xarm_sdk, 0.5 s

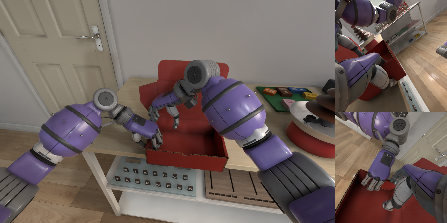R 587 76 860, 5 -1 -100, 27 96 0, 62, tips 15 8 124, 21 85 125, 4 85 125, -13 87 122. L 526 117 785, 0 -14 -99, 2 99 -14, 3, tips 17 -37 123, 25 -55 125, 5 -55 123, -12 -56 120. Base. Camera 205 12 1197, 80 11 -60, 13 -99 0
right.set_servo_cartesian([587.5, 75.5, 859.9, -180.0, 3.0, 164.2])
right.set_gripper_position(552)
right.move_thumb(14.7, 8.1, 124.2)
right.move_index(20.7, 85.4, 125.3)
right.move_middle(4.0, 85.4, 124.9)
right.move_ring(-12.6, 86.6, 121.6)
left.set_servo_cartesian([526.1, 116.9, 785.4, -172.1, 0.0, 178.7])
left.set_gripper_position(27)
left.move_thumb(16.5, -37.3, 123.1)
left.move_index(24.9, -55.3, 124.7)
left.move_middle(4.7, -55.4, 122.8)
left.move_ring(-12.1, -55.8, 119.7)
base.move(0.0, 0.0, 0.0)

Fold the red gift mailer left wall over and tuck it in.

right.set_servo_cartesian([588.7, 77.6, 854.3, -180.0, 3.0, 166.5])
right.set_gripper_position(553)
right.move_thumb(14.8, 8.5, 124.1)
right.move_index(21.1, 86.2, 125.2)
right.move_middle(4.0, 86.1, 124.9)
right.move_ring(-12.6, 86.4, 121.6)
left.set_servo_cartesian([525.4, 116.6, 780.5, -176.7, -0.2, 180.9])
left.set_gripper_position(0)
left.move_thumb(19.3, -71.2, 105.1)
left.move_index(19.6, -35.1, 114.4)
left.move_middle(5.0, -43.0, 115.5)
left.move_ring(-11.8, -52.8, 118.5)
base.move(0.2, 0.0, 0.0)
